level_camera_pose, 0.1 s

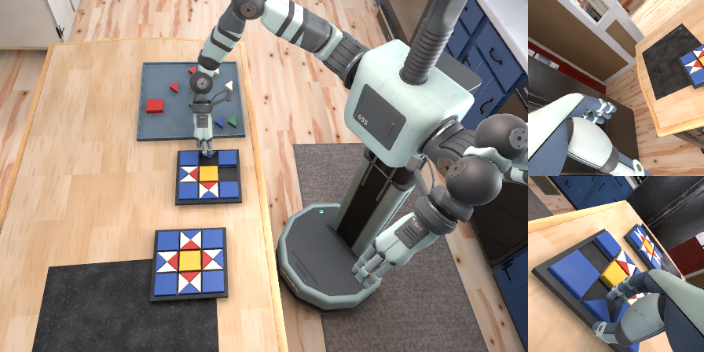R -101 971 768, 1 100 -2, 6 -2 -100, 31, tips 13 18 105, 20 61 105, 5 61 105, -8 34 55. L 245 606 257, 0 100 0, 82 0 57, 81, tips 13 10 103, 18 -89 104, 3 -89 105, -11 -90 102. Base. Camera 1021, 7 82 56, 100 -8 0
R475743442501600498506498400031t500500500i500500500m500500500r500500500 L561652314500600500582500557081t500500500i500500500m500500500r500500500 B500500500

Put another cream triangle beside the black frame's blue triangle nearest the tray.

R472742453501600498485498401031m500501500
